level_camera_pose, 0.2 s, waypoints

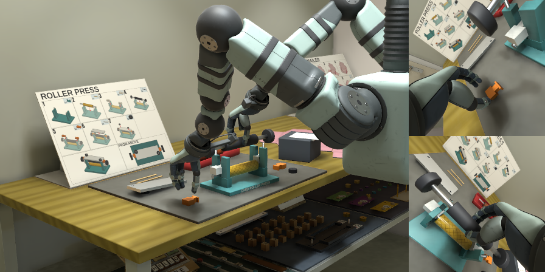R 92 355 1538, 0 100 0, -67 0 75, 24, tips 12 22 104, 19 58 105, 6 58 105, -9 36 47. L -51 438 1380, 1 100 -1, 72 -1 -69, 36, tips 12 -15 104, 20 -64 105, 5 -63 105, -8 -34 55. Base. Camera 493, 0 22 98, 100 2 0
R523589635500600500433500575024t500500500i500500500m500500500r500500500 L487609595501600499572499431036t500500500i500500500m500500500r500500500 B500500500

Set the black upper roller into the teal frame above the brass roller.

R523590635500600500433500575009t502524491i499487496m499488496 Li500499500
